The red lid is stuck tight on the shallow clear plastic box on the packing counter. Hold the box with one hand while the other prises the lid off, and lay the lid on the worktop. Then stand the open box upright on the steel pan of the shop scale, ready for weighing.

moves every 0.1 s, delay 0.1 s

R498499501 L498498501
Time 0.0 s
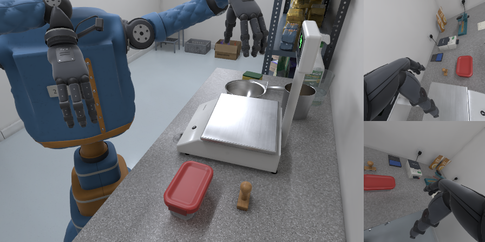C534 R445573375500600500537500407096t517487622i529606624m506607625r482607621e364532366 L539553422500600500463499593096t517513622i529394623m506393625r482393621e533540514

Lt500501499i500498499
Lt500508497i501491496m500495498r500498499
Lt500515492i502484491m500490494r499492495
Lt500519489i502479486m500482488r498485490
Lt500516488i502483487m500482486r498483488
hold
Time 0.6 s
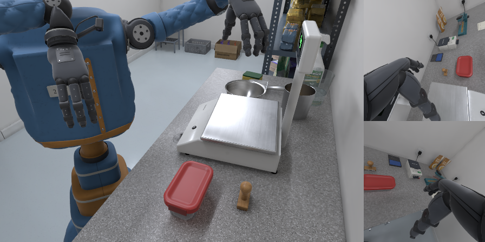C534 R445573375500600500537500407096t517487622i529606624m506607625r482607621e364532366 L539553422499600500463499593096t517527615i531380617m506383618r481385616e533540514

Lt500505495i501496494m500493494r499492494
Lr499494495
Lt500500499i500501500m500500501r500499499
R499501498501500498500t500501500r500496500 L500505500t500494505i499508508m500507506r501508507
R498504495502500495500t500508502i500496501m500497500 L503514499t500491509i499511510m500512510r501512510
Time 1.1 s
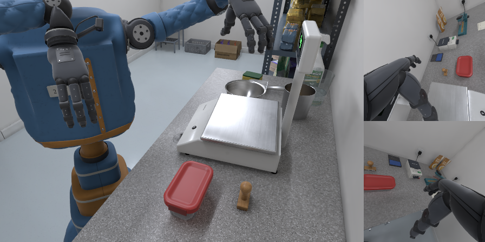C534 R445573375500600500537500407096t517487622i529606624m506607625r482607621e364532366 L539553422499600500463499593096t517537606i532371606m506369608r480370605e533540514

R497509490504500491500t500502501i500498501r500498500 L506525497t500488509i499512509m500513509r501511508
R498513485505500487500t500501501i500498501m500497500r500499500 L508535495t500494504m500506504
R498515482506500484500m500498500 L509543493t500496501m500504502
R498516481507500483500 L509546492e508570478
R498517481507500483500 L506547489t500499500e501555484
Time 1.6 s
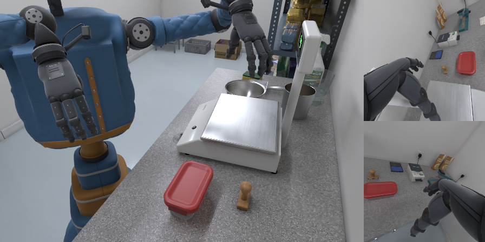C534 R446580368522597509537500407096t517490623i529602625m506603625r482603621e350545360 L544572419499600500463500593096t517525615i530384618m506383618r481384615e538568506

R497517482507500483500 L501546486t500500501e498534492
R497518482507500483500 L493542480500495499500t500501500e499517493
R497518481507500483500 L486537474499488498500t500501500e501514484
R498518481507501483500 L478529469498484498500t500498500e501523468
R498519481507501483500 L471522466498483498500t500499500i500502501e498532452
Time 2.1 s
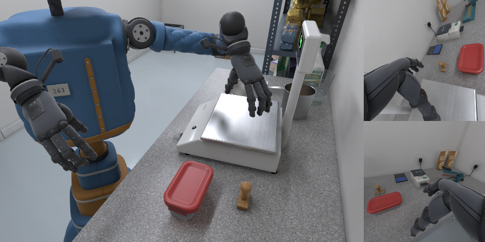C534 R446590358551584521538501407095t517491623i529602625m506603625r482603621e334564359 L541596408501600500452500588096t517525616i530385618m506384619r481384615e538582497

R498518481506500482500 L468515464498483498500t500494503i500505502m500502501
R498518481506500483500 L466513464498484498500t500499500i500501500m500499500
R498518482507501483500 L465512464498484498500t500494502i500502501m500501500
R499518481507501483500 L465511464498483498500t500491503i500503502m500502501
R499519482507500483500 L466511465499483499500t500501499i500497499m500499500
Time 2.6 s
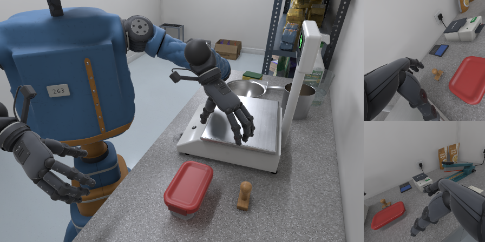C534 R447600347574560530537500407095t517491623i529602625m506603625r482603621e324581363 L524605388504600497427505568096t517519618i530388619m506385619r481384615e530597465

R499518483506500484500 L468511467499485499500t500505498i500497499e481502451
R499517484506500485500 L471512470498486499500e492482462
R500517484507500484500 L475513474498487498500e496473468
R501518484507501483500 L481514481499489499500e495478474
R501519483507501483500 L489515490499492500500e495491485
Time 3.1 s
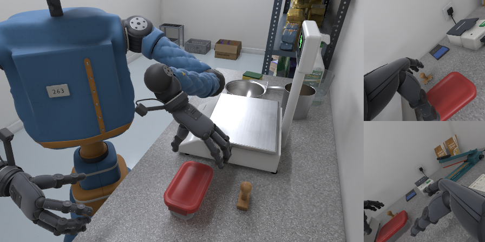C534 R447609337588531536538500407095t517491623i529602625m506603625r482603621e323592367 L509612371508600497411509545096t517522617i530385619m506384619r481384615e524590445

R501518483506501484500 L496512497499495500500e496500494
R501514485505501485500
R500513489505500488500
R500509492504500492500
R500504496502500495500 L499499501
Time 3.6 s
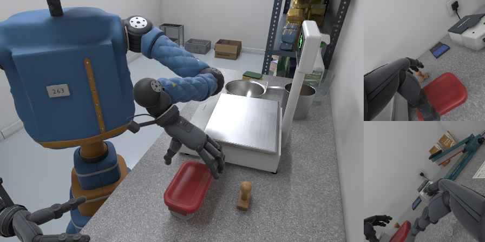C534 R448618329593503537537500407095t517491623i529602625m506603625r482603621e330595366 L507616369508600496408509539096t517522617i530385619m506384619r481384615e523590443

hold
hold
R500499501
hold
hold
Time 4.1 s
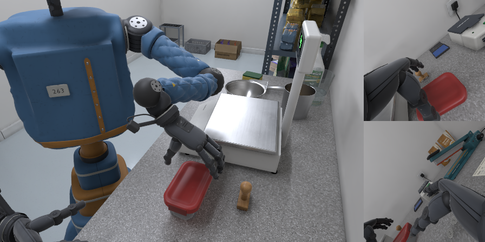C534 R448619328593500537537500407095t517491623i529602625m506603625r482603621e331596367 L507616369508600496408509539096t517522617i530385619m506384619r481384615e523590443

hold
hold
R499497503 L499498502
R499496503 L499497502
hold
hold
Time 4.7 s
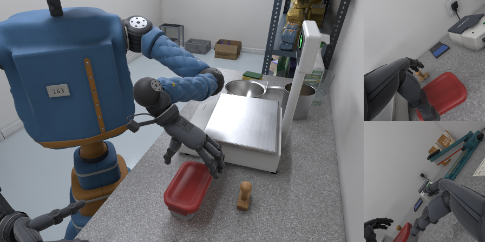C534 R448618329593500537537500407095t517491623i529602625m506603625r482603621e330596367 L507616369508600496408509539096t517522617i530385619m506384619r481384615e523590443

L500500501
L501507502
L501516503
L501523503e501507506
L501526503
L501523502500500500500
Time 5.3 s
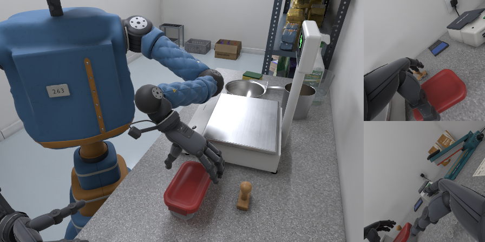C534 R448618328593500537537500407095t517491623i529602625m506603625r482603621e330596367 L507624370508600496408509539096t517522617i530385619m506384619r481384615e524593446

L499519501
L499514501
L499509501
L499504501
hold
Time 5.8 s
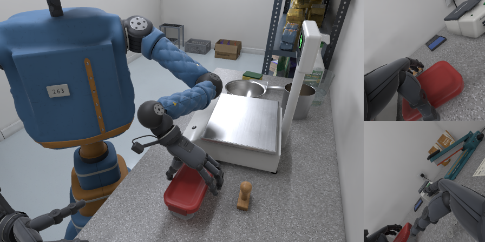C534 R448618328593500537537500407095t517491623i529602625m506603625r482603621e330596367 L508633370508600497408509539096t517522617i530385619m506384619r481384615e523596448

hold
hold
Li499510504m500510503r501511504
Li499512504m500512502r501512504
Li499512504m500512503r501512504
Li499512503m500511502r501512503
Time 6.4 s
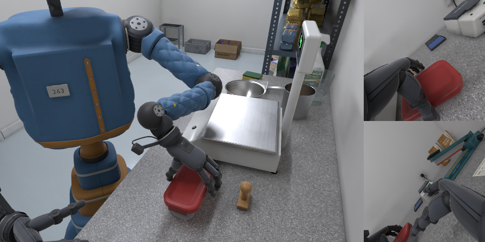C534 R448618328593500537537500407095t517491623i529602625m506603625r482603621e330596367 L507633370508600497408509539096t517522617i529394622m506392621r482392619e523596448

Li499512503m500510502r501512502
Li499512502m500510502r501512501
Li499512501m500509501r501512501
Li499512501m500509501r501512500
Li499512500m500509500r501512500
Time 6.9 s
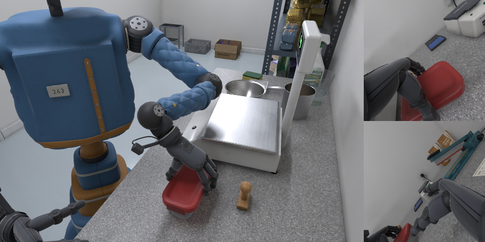C534 R448618328593500537537500407095t517491623i529602625m506603625r482603621e330596367 L507633370508600497408509539096t517523616i527412626m506409624r484411622e523596448

Li499512500m500509501r501512499
Li499512500m500509500r501512499
Li499511500m500510500r501512499
Lt497497501i499510500r501512499
L500498501t496497501
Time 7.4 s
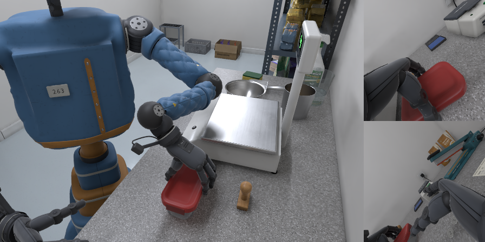C534 R448618328593500537537500407095t517491623i529602625m506603625r482603621e330596367 L507633370508600497408509539094t520525616i527414626m506415626r484416622e523596448

L500489501
L499479500500501500500
L495472495500506500500
L490472489500512500500
L486474482500516500500e500485489
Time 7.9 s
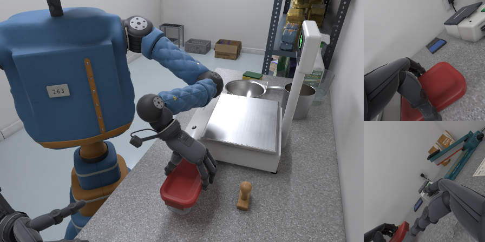C534 R448618328593500537537500407095t517491623i529602625m506603625r482603621e330596367 L507626369508600497410509543094t520525616i527415626m506415626r484416622e523594446

R499499501 L483479478500518500500e498486487
L481483476500518500500
L480485475500518500500
L480486474499518500500
L480487474499518500500
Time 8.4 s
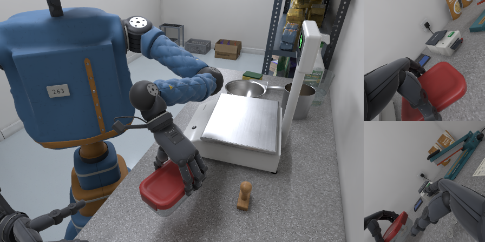C534 R448618328593500537537500407095t517491623i529602625m506603625r482603621e330596367 L497615355507600494431509572094t520525616i527415626m506415626r484416622e521587438

L481488475500518500500
L482488476500517500500
L484490479499514500500
L487492483499511501500
L491493489499508501500
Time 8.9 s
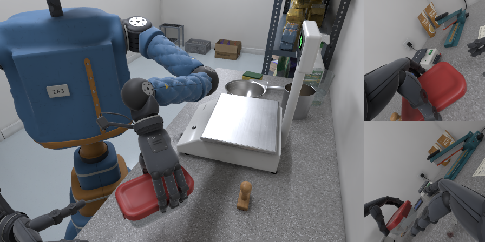C534 R448618328593500537537500407095t517491623i529602625m506603625r482603621e330596367 L488610343505600493454509588094t520525616i527415626m506415626r484416622e517584432

L494495494499506500500
L497497497
L499498500
hold
hold
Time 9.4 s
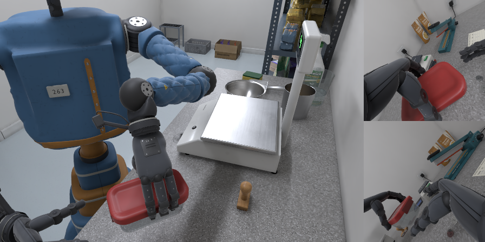C534 R448618328593500537537500407095t517491623i529602625m506603625r482603621e330596367 L485609338504600492463509592094t520525616i527415626m506415626r484416622e515583430

hold
hold
R508499504
R518499507501499499500
R528499511501497499500
R533499513500497499500
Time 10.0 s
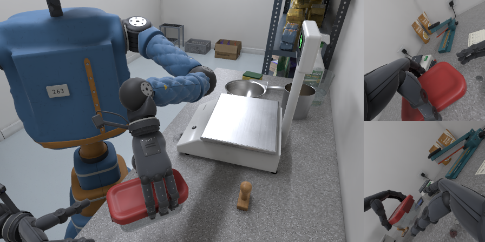C534 R453618330592499538538501408095t517491623i529602625m506603625r482603621e336597366 L485609339504600491462509592094t520525616i527415626m506415626r484416622e515583430

R533499514500498500500
R529499514
R523498512
R518498510 L499498501
R513498508
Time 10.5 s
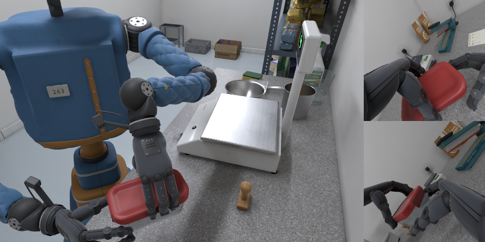C534 R469618336591499541541501409095t517491623i529602625m506603625r482603621e348600368 L485609339504600491462509592094t520525616i527415626m506415626r484416622e515583430

R509498506
R504499503
hold
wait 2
Rt500505501m500495500r500495500
hold
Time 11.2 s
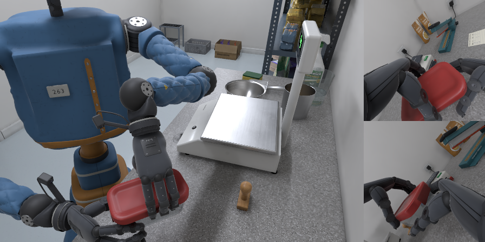C534 R473618338591499541541501409095t517491623i529602625m506603625r482602621e351601368 L485609339504600491462509592094t520525616i527415626m506415626r484416622e515583430

Rm500495500r500495500
R500498502t500497500m500495500r500495500
Rm500495500r500495500
Rm500495500r500495500
Rm500495500r500495500
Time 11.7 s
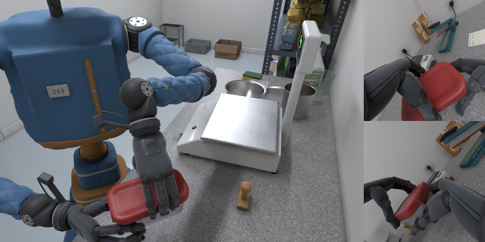C534 R473618338591499541541501409089t517492623i529602625m506594625r483593621e351601368 L485609338504600491462509592094t520525616i527415626m506415626r484416622e515583430

Rm500495500r500495500
Rt500507502i500498501m500499500r500501500
Rt500519503i499492502m500496500
Rt501529503i499486503m500493500 L500498501500500500500
Rt501528501i499485502m500491499
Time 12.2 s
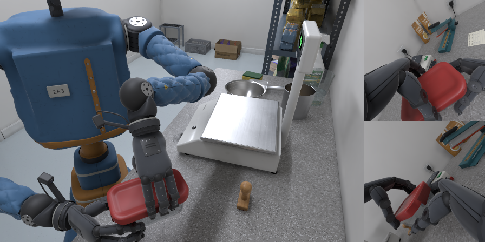C534 R473618338591499541541501409081t517498625i528599626m506592625r483591621e351601368 L485609339504600492463509592094t520525616i527415626m506415626r484416622e515583430

Ri499485502m500489499r500499500
Rt501522500i499486502m500488499 L499497501500500501500
Ri499488502 L499495501499500502500
L500495501499500502500e502496501
L500494502499500502500
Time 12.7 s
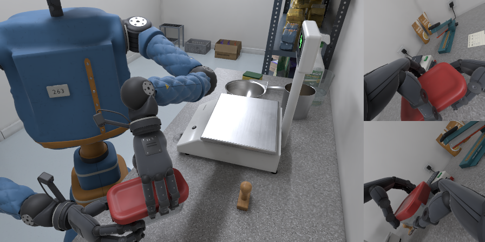C534 R473618338591499541541501409073t517504625i528596626m506591625r483591621e351601368 L485608338502600491462509592094t520525616i527415626m506415626r484416622e516583430

L500492501499500502500
L499490501
L499489501
R499498502 L498486501501500499500
L498483501
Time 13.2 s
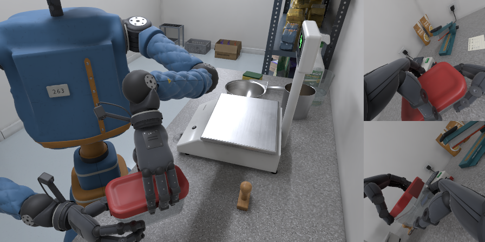C534 R473618338591499541541501409073t516503625i528596626m506591625r483591621e351601369 L485603338500600490462509592094t520525616i527415626m506415626r484416622e516580430

L498484501501500498500
hold
R499498501 L500497501500500500500
hold
hold
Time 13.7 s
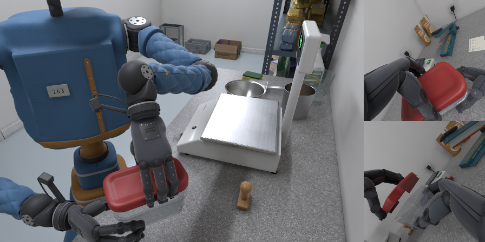C534 R473618338591499541541501409073t516503625i528596626m506591625r483591621e351601369 L485599338502600491462509592094t520525616i527415626m506415626r484416622e515578429

R494498498 L505499509500497500500
R488498494 L511499518500493500500
R483498491 L519499528500489499500
R480498489 L525499535500487499500
R480498489 L528500539500485500500
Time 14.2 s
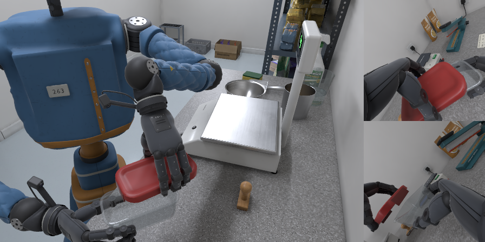C534 R467618334591499541541501409073t516503625i528596626m506591625r483591621e348599367 L491600347503600491451509587094t520525616i527415626m506415626r484416622e519579433

R482499491 L529504541500484500500e519502528
R487499493t503523500 L529512540500483500500e517504528
R491498495 L526521536501483500500
L518534525501484500500
R498498500 L510543514500484500500
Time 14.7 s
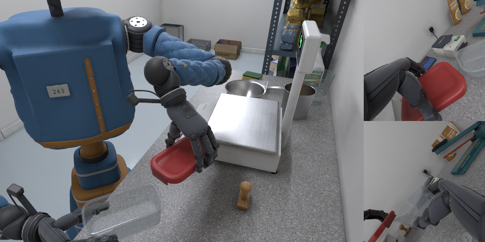C534 R460618330591499541541501409073t516503625i528596626m506591625r483591621e342595365 L507609368506600492426510566094t520525616i527415626m506415626r484416622e530584450

L504546507500484499500
L501543504501485499500
L499539502501487500500e489517494
L499535502500489500500e490514495
L499530501e492513498
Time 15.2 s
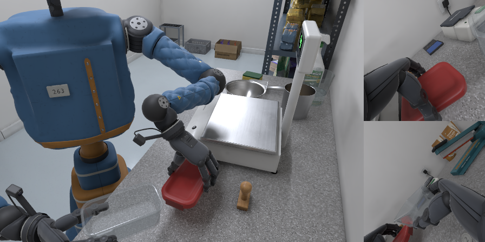C534 R460618330591499541541501409073t516503625i528596626m506591625r483591621e342595365 L509631370508600495412510546094t520525616i527415626m506415626r484416622e526593450

L499526501500498500500e494511500
L499521501e496509501
L499517501e497507501
L499512501
L499508501
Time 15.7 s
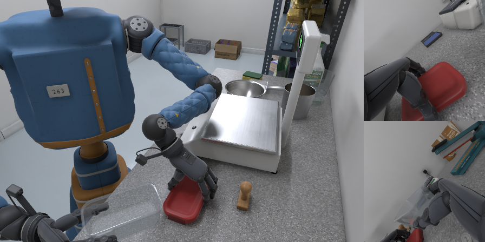C534 R460619330591499541541501409073t516503625i528596626m506591625r483591621e342595365 L509644370508600495410510543094t520525616i527415626m506415626r484416622e523600451

hold
L499501501
L500501501500500500500
hold
Lt500499500i501494500m500492500r499492500
Li500499501m500488500r499488499
Rt503522500i500489501m499489499 Li500502501m500488500r499488499
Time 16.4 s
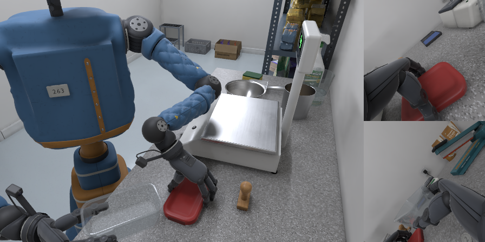C534 R460619330591499541541501409073t516503625i528596626m506591625r483591621e343595365 L509645370509599495410510543096t520524616i527411626m506411626r484412622e523600451

Lt500501500m500488499r499489499
Li500505501m500489499r500495500
Lm500493500r500497501
Li500503501r500499501
L499501502i500500501r500498501
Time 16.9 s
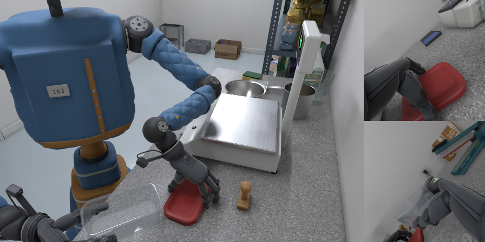C534 R460619330591499541541501409072t517504625i528594626m506591625r483591621e343595365 L509645369508600495410510542096t519526616i527412627m506394625r483399622e523600451

Li500495500r500497500
Li501488497r500496500
Li501488497
Li501490497r500498500
Rt501522500i500491501m499489499 Li501491497
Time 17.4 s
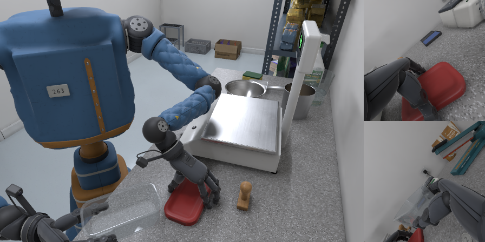C534 R460619330591499541541501409072t517504625i528594626m506591625r483591621e343595365 L509645369508600495410509542096t519526616i528401626m506394625r482395622e523600451

Ri500491501m499489499 L499499502t497495502i501489496m500491495r499493496
Ri500491501m499489499 L497491503t497495501i501486494m500490494r499494496
Ri500491501m499489499 L495481503t497495501i501488494r499493496
Ri500491501m499489499 L494467500500503499500t499498500i501491495r499494497
Ri501491502m499489500 L495457497500506499500t500501499
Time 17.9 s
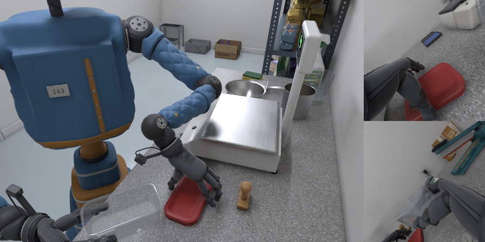C534 R460619330591499541541501409072t517504625i528594626m506591625r483591621e342595365 L507640370508600495410510543096t516521617i530389621m506385620r481387618e523598450

Ri501492502m499489500 L494451493500510499500i501494496e507477491
R500498502i501491501m499489499 L492450490501515500500t501501500r500500499
R504498504i500489501m499489499 L491450487501517500500
R508498508i500489501m499489499 L489451485501518499500t500501500
R513498511i501491502m499489499 L485455481501518499500
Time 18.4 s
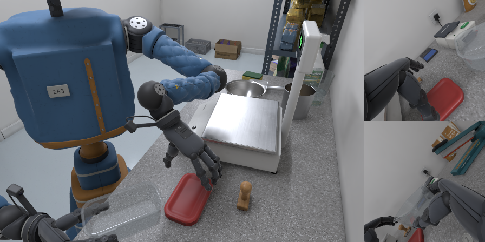C534 R461618330591499541541501409072t517504625i528594626m506591625r483591621e343596365 L504614364508599494424510564096t517522617i530386620m506384620r481384616e526586445

R516498513i501491502m499489499 L481460476500517500500
R516499512i501490501m499489499 L476469470500517500500e488482476
R513498510i500489501m499489499 L473480466501517500500
R511498509i501490501m499489499 L473491467500515500500
R509499508i501491501m499489499 L476498472500512499500
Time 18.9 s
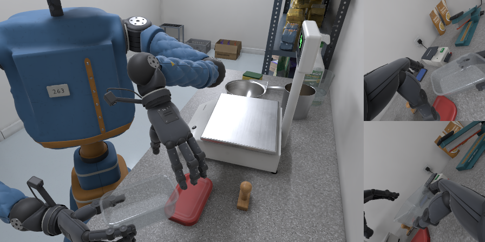C534 R469618335591499541541501409072t517504625i528594626m506591625r483591621e348599367 L493599350506600493446509584096t517522617i530386620m506384620r481384616e521578435

R507498507t501522500i501491501m499489499 L482500480500509499500
R504498505i501491501m499489499 L488500487499506500500
R502498504i501492502m499489499 L494500494499503500500
Ri501492502m499489499
Ri501491501m499489499
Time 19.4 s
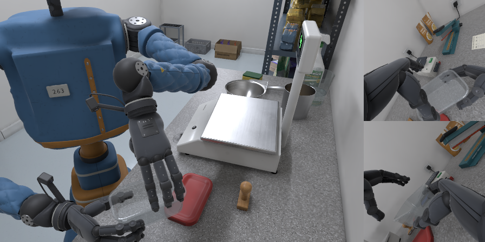C534 R473618338591499541541501409073t516504625i528595626m506591625r483591621e351601368 L485599340506600493459509591096t517522617i530386620m506384620r481384616e515577428

R499499502i501489501m499489499
Rt502522500i501489501m499489499 L499500502
Ri501491501m499489499 L499507501500500501500
Ri501492501m499489499 L500514501
Ri501492501m499489499 L500517501
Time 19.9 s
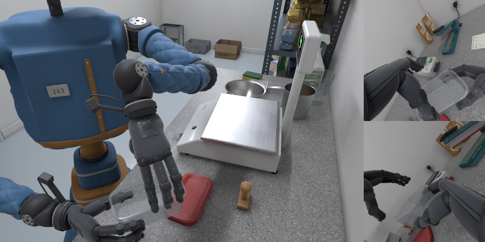C534 R473618338591499541541501409072t516504625i528594626m506591625r483591621e351601369 L485601340505600493459509591096t517522617i530386620m506384620r481384616e515579429

Ri501492501m499489499 L500518501500500501500
Rt503522500i501491502m499488499 L500516500
Ri501491502m499488499 L500513499
Ri501491501m499488499 L501508498
Ri501489501m499489499 L501505498
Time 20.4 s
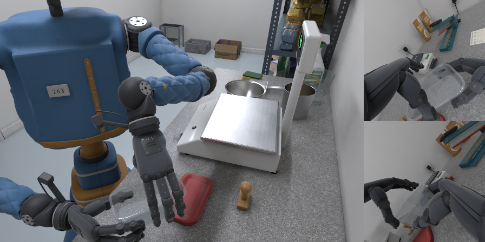C534 R473618338591499541541501409073t517504625i528596626m506591625r483591621e351601369 L485610339504600493459508591096t517522617i530386620m506384620r481384616e515583430

Ri501490501m499489499 L500502499
Ri501491501m499488499
Rt502521500i501491501m499488499
Ri501491502m499488499
Ri501491502m499488499 Li500504502m500506504r500504504
Ri501490502m499488500 Li499505502m500512502r501512504
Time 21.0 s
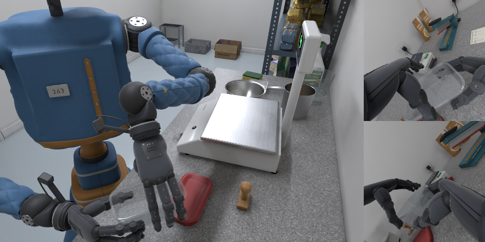C534 R473619338591499541541501409073t517504625i528596626m506591625r483591621e351601369 L485611339504600493459508591096t517522617i530387620m506386621r481385617e514584430

Ri501489501m499489499 Li499512504m500512502r501512504
Ri501489501m499489499 Li499512504m500512502r501512503
Ri501490501m499488499 Li499512503m500510501r501512502
Ri501491502m499488500 Li499512502m500510501r501512502
Rt501521500i501491502m499488500 Li499512502m500510501r501512501
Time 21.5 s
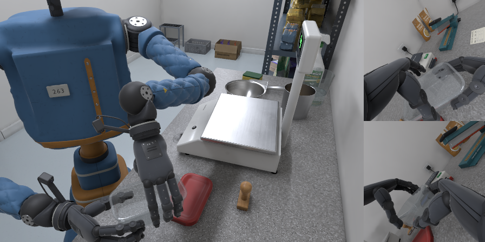C534 R473619338591499541541501409072t517504625i528595626m506591625r483591621e351601369 L485611339504600493459508591096t517522617i528405626m506405623r483406622e515584430

Ri501490501m499488499 Li499512501m500509501r501512500
Ri501489502m499488499 Li499512500m500508501r501512500
Ri501489501m499488499 Li499508500m500509501r501512499
Rt502521500i501490501m499488499 Li499507499m500509500r501512499
Ri501490501m499488499 Li499507499m500509500r501512498
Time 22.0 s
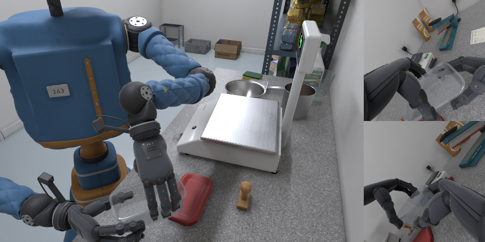C534 R473618338591499541541501409072t516504625i528595626m506591625r483591621e351601369 L485611339504600493459508591087t517523617i527420627m506418625r484420622e515584430

Ri501491501m499488499 Li499508499m500509500r501512498
Rt502516501i501493502m499491500 Li499511498m500509499r501512498
Rt501505501i500498501m500497500 Li499512498m500509498
Rt501500500i500499500m500501500r500501500 Lm500509498r501511498
Rt501500500i500499500r500502500 Lm500508499
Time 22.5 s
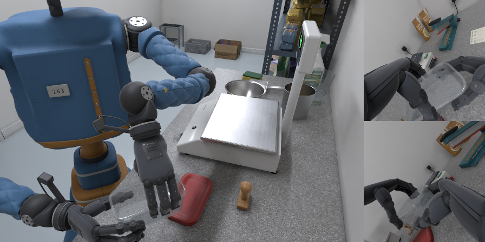C534 R473618338591499541541500409075t515502625i528596626m506592625r483591621e351601368 L485611339504600493460508591083t518524616i526424626m506426625r485424622e515584430

Rt501499500i500501500m500502500r500503500
Rt501498500i500500501m500502500r500503500
Rt501494499i500504499m500507500r499507500
Rt501491499i501505499m500510500r499508500
Rt501490498i501506498r499508500
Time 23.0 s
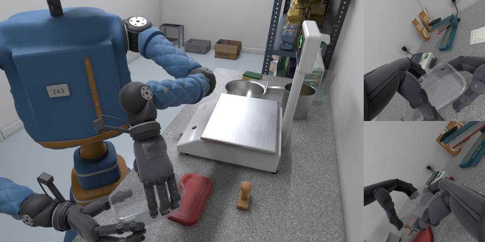C534 R473618338591499541541501409089t516496624i529602625m506600625r483599621e351601368 L485611339504600493460508591082t519524616i526424626m506427626r485425622e515584430

Rt501495499i501506498
R498498501i500503499r500502500 L501498502
R491498497i500499501 L509497505e507495505
R483499493i500496502 L518495510
R474499490 L527491519500499500500
